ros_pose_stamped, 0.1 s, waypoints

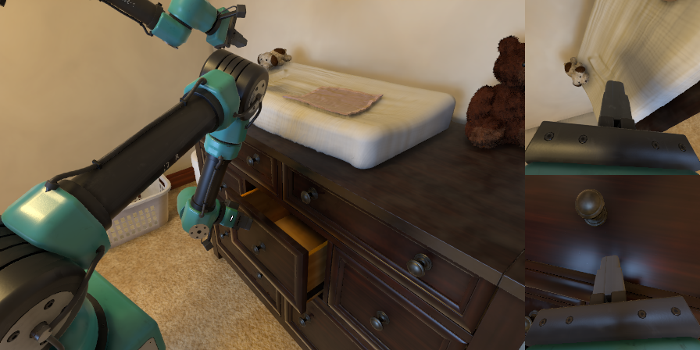R 576 -56 184, 66 -43 -61, 27 90 -34, 0. L 800 106 665, 79 -21 -57, -60 -13 -79, 0. Camera 26 -558 805, 67 53 -52, 59 -80 -5
right_pose: {position: {x: 0.5763, y: -0.0564, z: 0.1840}, orientation: {x: 0.060, y: 0.896, z: -0.214, w: 0.384}}
right_gripper: {position: 0.0000}
left_pose: {position: {x: 0.7997, y: 0.1063, z: 0.6652}, orientation: {x: -0.634, y: 0.619, z: -0.402, w: 0.230}}
left_gripper: {position: 0.0000}

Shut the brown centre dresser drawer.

right_pose: {position: {x: 0.6038, y: -0.0688, z: 0.1852}, orientation: {x: 0.068, y: 0.896, z: -0.217, w: 0.380}}
right_gripper: {position: 0.0001}
left_pose: {position: {x: 0.8001, y: 0.1055, z: 0.6646}, orientation: {x: -0.634, y: 0.619, z: -0.401, w: 0.230}}
left_gripper: {position: 0.0001}
